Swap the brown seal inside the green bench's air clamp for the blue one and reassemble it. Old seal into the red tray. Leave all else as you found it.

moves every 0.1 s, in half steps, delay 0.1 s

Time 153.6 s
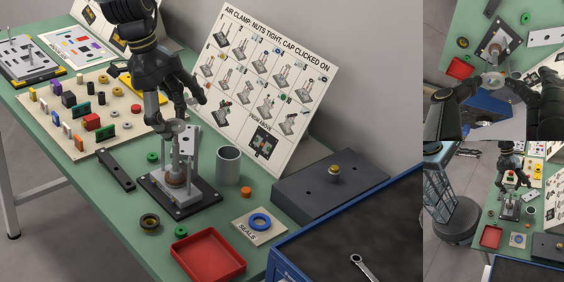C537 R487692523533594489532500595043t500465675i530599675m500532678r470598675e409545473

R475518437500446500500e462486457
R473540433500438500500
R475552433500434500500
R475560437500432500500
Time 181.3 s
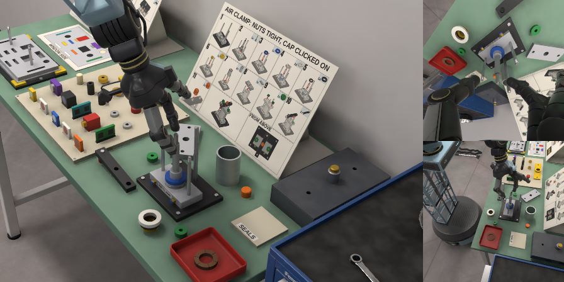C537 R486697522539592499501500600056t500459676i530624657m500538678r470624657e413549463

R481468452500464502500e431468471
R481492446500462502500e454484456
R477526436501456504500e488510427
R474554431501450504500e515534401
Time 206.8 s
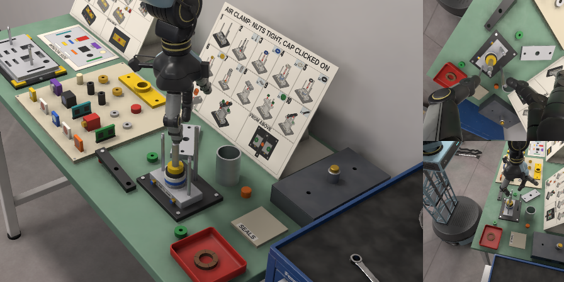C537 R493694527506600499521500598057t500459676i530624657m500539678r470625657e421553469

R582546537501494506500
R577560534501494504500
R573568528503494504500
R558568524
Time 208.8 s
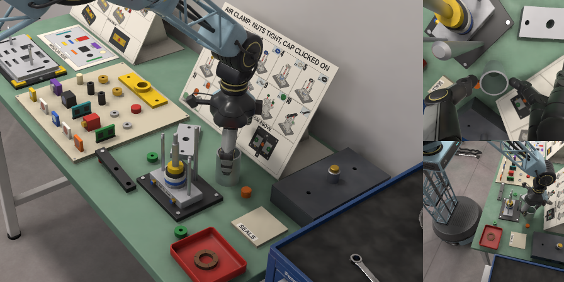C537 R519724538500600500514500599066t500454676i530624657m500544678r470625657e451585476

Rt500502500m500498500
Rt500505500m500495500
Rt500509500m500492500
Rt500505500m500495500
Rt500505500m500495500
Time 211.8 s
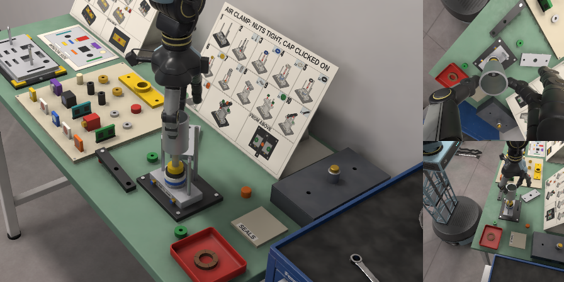C537 R489693525500600500514500599051t500462676i530598675m500536678r470594676e418552465

R500548498
R500522500
hold
hold
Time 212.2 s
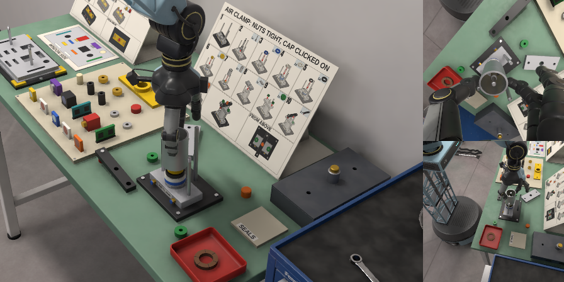C537 R489702525500600500514500599051t500462676i530595676m500536678r470594676e424556467

hold
R500512500
R500522500e516512500
R500528500e518514500
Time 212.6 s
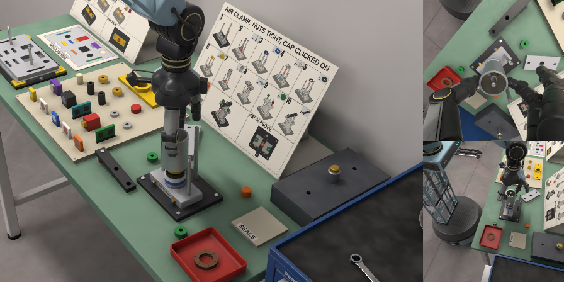C537 R489704525500600500514500599051t500462676i530595676m500536678r470594676e425557467

R500524498e514512502
R498524498e513512504
R500524500e515512506
R500530502e517514506
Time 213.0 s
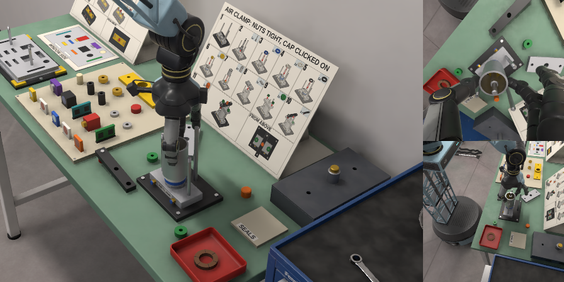C537 R489709524500600500514500599051t500462676i530595676m500536678r470594676e428559467

R500532500e519516507
R500528498e515514506
R500520500e511510505
Re505506503
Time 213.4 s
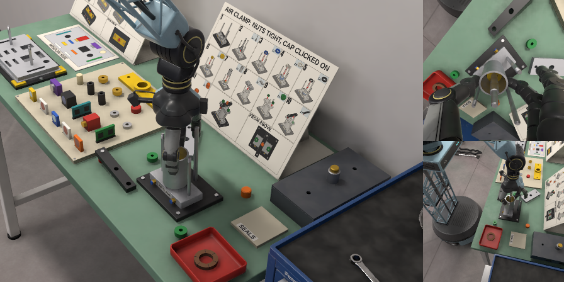C537 R489715524500600500514500599051t500462676i530595676m500536678r470594676e432562468

hold
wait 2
R500500500t500510498m500484497
Rt500499500m500499500
Rm500501500
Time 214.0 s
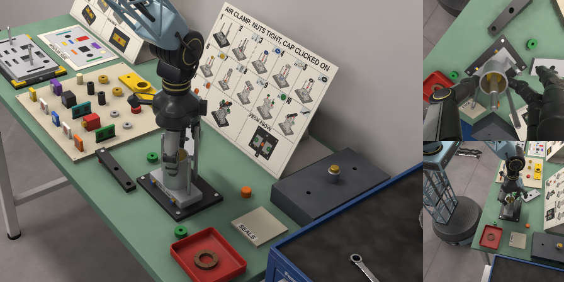C537 R489716524500600500514500599054t500460676i530595676m500538678r470594676e432563469

Rt500499500
hold
Rt500499500i500502499m500501500r500502499
Rt500495500i500504498m500504500r500504498
Rt500493500i500516492m500506500r500515492
Rt500494500i500520489m500504500r500517491
Rt500497500i500516490r500520487
R500496500i500514490r500516489
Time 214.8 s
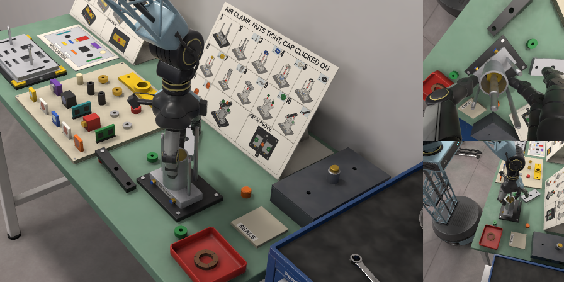C537 R489716524500600500514500599065t500454676i530609669m500543678r470606670e432563469

R500486500t500501500i500510492r500512491
R500470500
R500452500i500503497r500503497
R499430506498510500500t500499500i500504496m500501500
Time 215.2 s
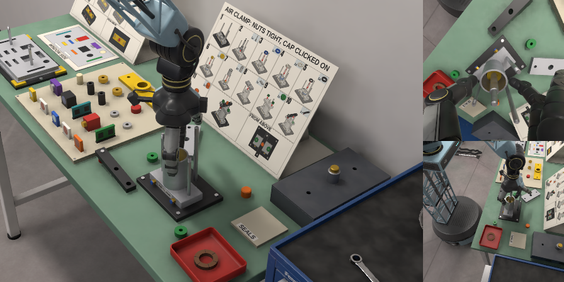C537 R489713524500600500514500599066t500454676i530622660m500543678r470623659e430561468

R500410514498526500500e452460505
R503410538500546500500
R507432566500562500500i500503497
R510470587500572502500
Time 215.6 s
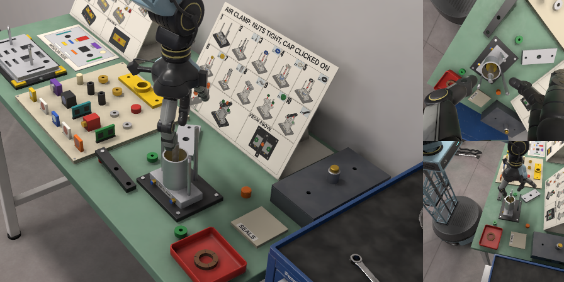C537 R489697528501600500532500595067t500454676i530621660m500544678r470624657e421554470

R509508598500574502500
R509536594500574500500
R508558588500574500500i500503497
R507574582500576500500e539542581
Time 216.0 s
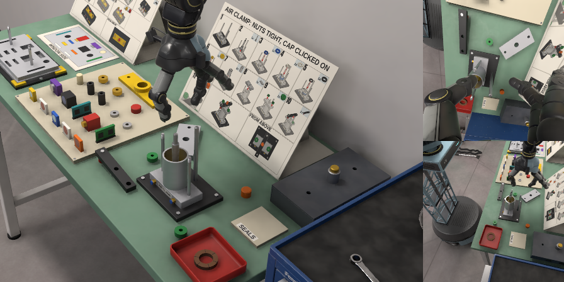C537 R491696546500600499575501566067t500453676i530620661m500544678r470625657e424555486

R508588570502580498500e539548581
R506598560502580498500i500503497
R502600544500570498500
R502596530500556498500i500503497
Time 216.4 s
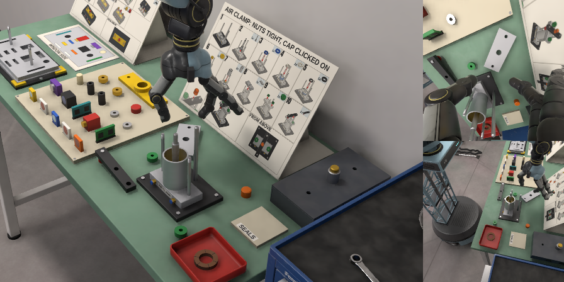C537 R493713561499600500599501514067t500453676i530619662m500544678r470625657e432565503

R502576514502536498500i500507494
R501552506502516498500
R500526500
hold
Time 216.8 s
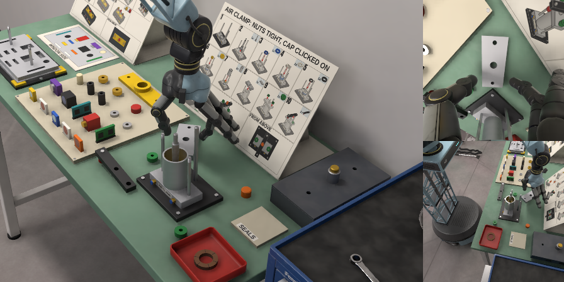C537 R493729566499600500599501485067t500453676i530622660m500544678r470625657e437574514

hold
hold
R500508500
R500516500
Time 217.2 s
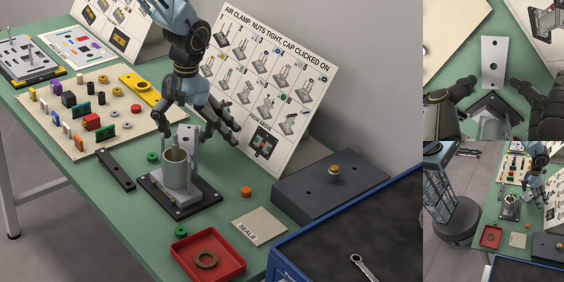C537 R493730566500600500599500486067t500453676i530625657m500544678r470625657e437574514

R500526500
R500530500
R500526500
R500520500
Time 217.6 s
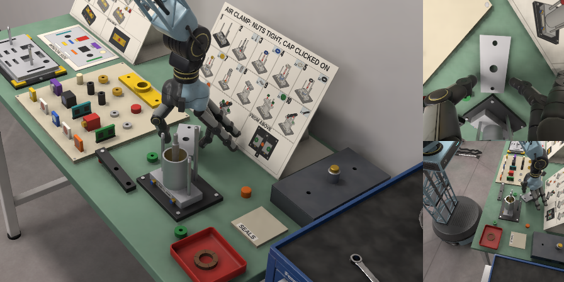C537 R493735566500600500599500486067t500453676i530625657m500544678r470625657e439577516

hold
hold
hold
Rt500502500m500499500
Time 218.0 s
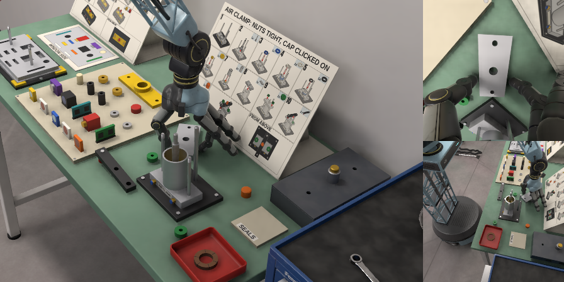C537 R493737566500600500599500486067t500453676i530625657m500544678r470625657e440578517

Rt500505500m500495500
Rt500509500m500492500
Rt500511500m500489500
Rt500504499i500499500m500494499r500499501
Rt500514496i500497503m500478494r500495504
Rt500527491i500494505m500459484r500493506
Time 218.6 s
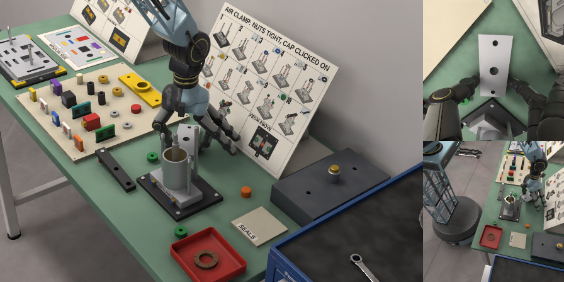C537 R493737566500600500599500486054t500460676i530624657m500538678r470624657e440578517

R500500500t500535487i500493506m500449477r500492506
R500496500t500534488i500492507r500492506
R500484500t500536487i500492506m500448476r500492506
R500464500500498500500i500493505r500492505e490480483
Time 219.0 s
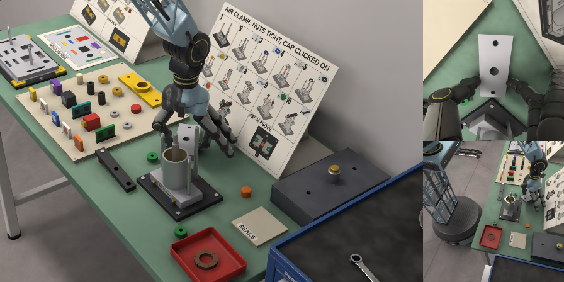C537 R493738566500600500599500486051t500462675i530616664m500536677r470616664e440578517

R500434498500490500500r500492505e482464468
R503410494500480500500i500499501r500492505
R506398485500472500500r500492505
R509398479500464500500r500492504
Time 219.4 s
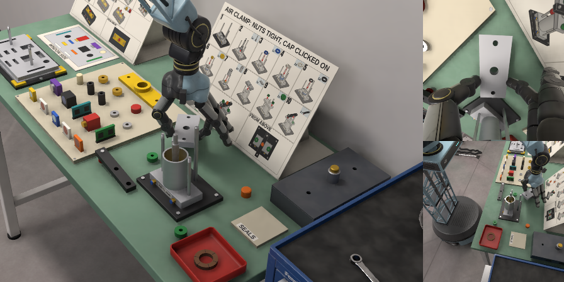C537 R493726565500600500600500493051t500462675i530607671m500536677r470606670e436572512

R512404468500460500500r500491504
R517410459500460502500
R521418449500462502500
R526424440500462502500
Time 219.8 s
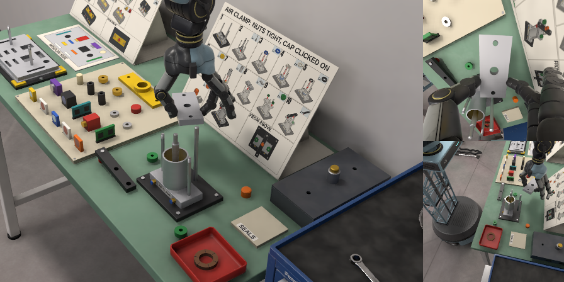C537 R496706559501600500598499520051t500462675i530608670m500536677r470597675e429562501

R531434429500460502500e488480429
R532446423500460502500e494486428
R535462416500466500500
R535476418500472500500
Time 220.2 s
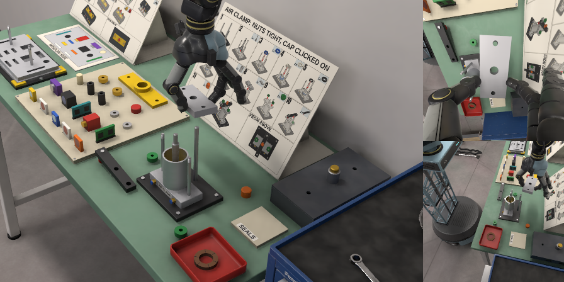C537 R501692545500600500588500547051t500462675i530608670m500536677r470596675e426557487

R528490436500482500500
R518502457500492502500
R507504481
R501500496500500500500
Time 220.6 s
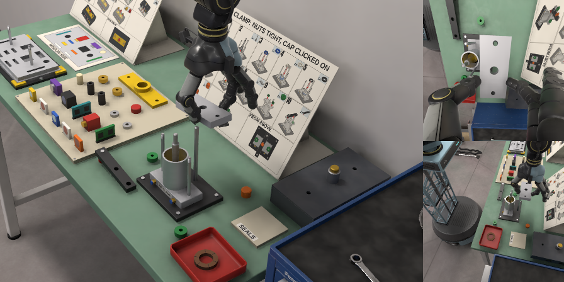C537 R507690532500600500580500560051t500462675i530608670m500536677r470595675e426557478

hold
R498498498
R498500498
R486500490502500502500
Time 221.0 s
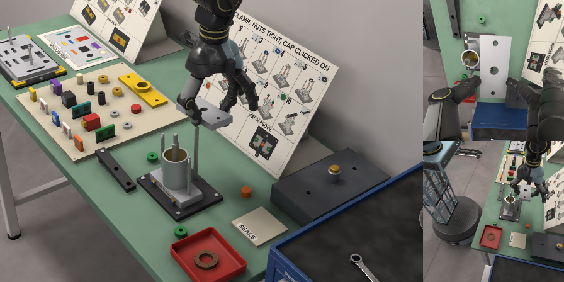C537 R507690531500600500580500560051t500462675i530608670m500536677r470595675e426557478

R473498477505500503500
R454500460509502507500
R443504453513502508500
R445514453513502508500e476488445
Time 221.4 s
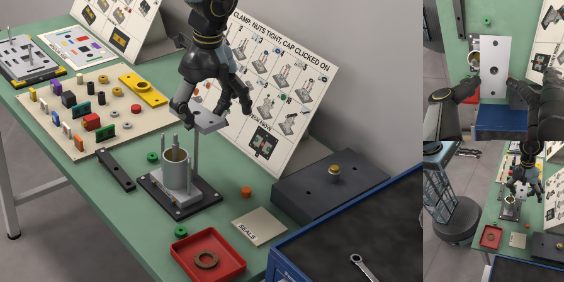C537 R502690527498600503580500559051t500462675i530608670m500536677r470595675e423555474

R454524460511502507500e487498451
R473532477
R489532491
R498530500
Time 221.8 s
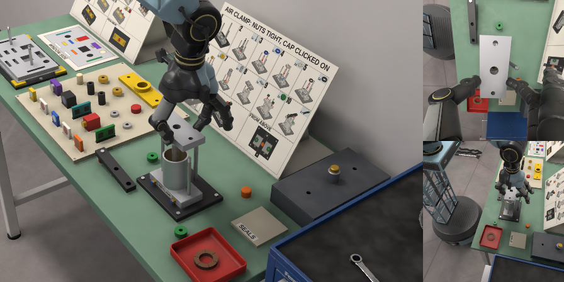C537 R493695519494599510581499558051t500462675i530608670m500536677r470595675e420553466

R500528500500500502500
R500522500
R500516500
R498514500
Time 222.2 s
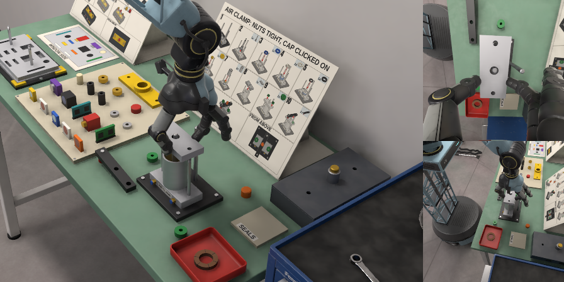C537 R492701519493599510581499558051t500462675i530608670m500536677r470595675e424556466

R498516498
R500520500
R500524500
R500524500
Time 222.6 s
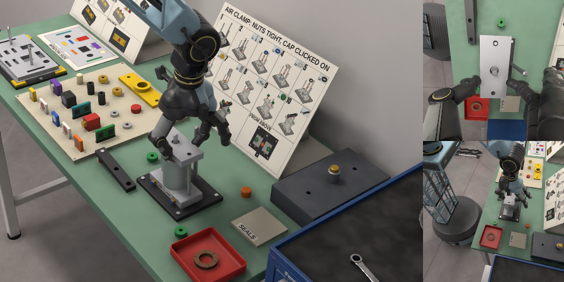C537 R492705519493599510581499558050t500462675i530608670m500536677r470595675e426558466

R500522498
R500512498
hold
hold
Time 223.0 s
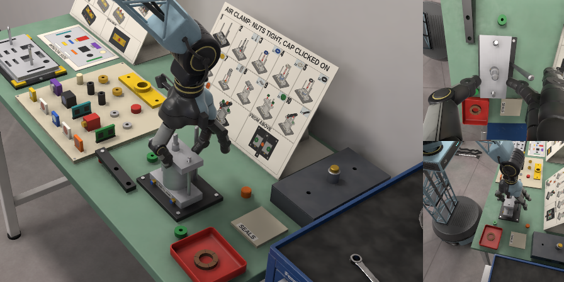C537 R492710519493599510581499559050t500462675i530608670m500536677r470595675e428560466

R500502500t500527492m500458485r500499501
Rt500509498m500485497r500500501
Rt500499500m500500501r500500499
Rr500500499
Rm500501500
Rt500499500r500501500
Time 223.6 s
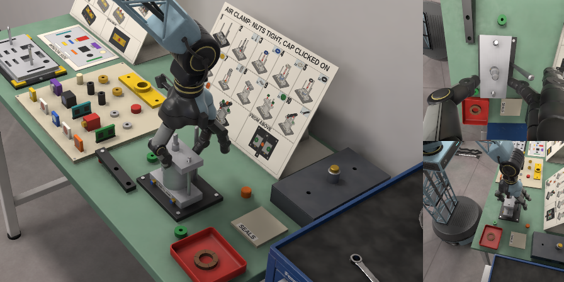C537 R492710519494599510581499558055t500460675i530608670m500539678r470595675e428560466

Rt500497500i500501499m500502499r500502499
Rt500493500i500506496m500505499r500510496
Rt500493500i500510493m500506500r500518490
Rt500496501i500510492m500503501r500517490
R498498500i500507494r500518488
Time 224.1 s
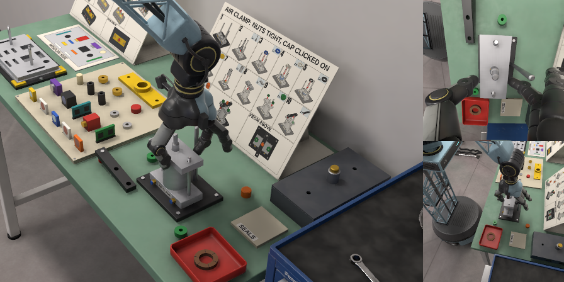C537 R492710519493599510581499558064t500456675i530613667m500543677r470604671e428560466

R500488500i500505496r500513491
R500474500i500505496r500509493
R500450500i500505496
R498434502i500505495
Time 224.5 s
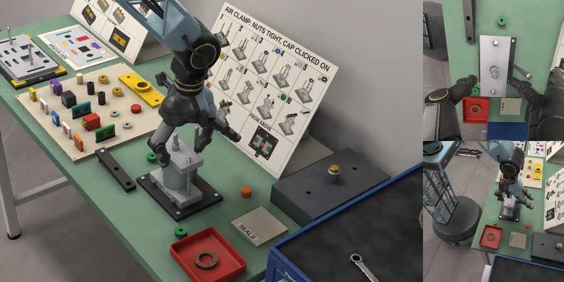C537 R492708519494599510581499558067t500454676i530618663m500544678r470623658e427559466

R493426511i500505495r500502498
R483434526498500500500t500502500m500498500e461470509
R471466550496498499500t500505500m500495500e475480526
R461502572495498497500t500509500m500491500e492490544
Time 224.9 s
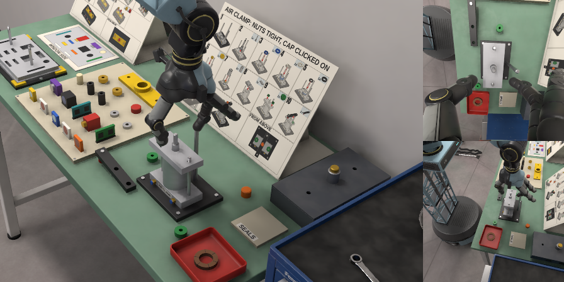C537 R491694521494599510581499558066t500454676i530619662m500544678r470622659e419552467

R456536581494498497500t500511500m500489500e510502555
R456554579494500497500t500512500m500488500
R459568572495500497500t500505499i500505496m500493499r500502498
R463576568495498497500t500516496i500502498m500477493r500499501
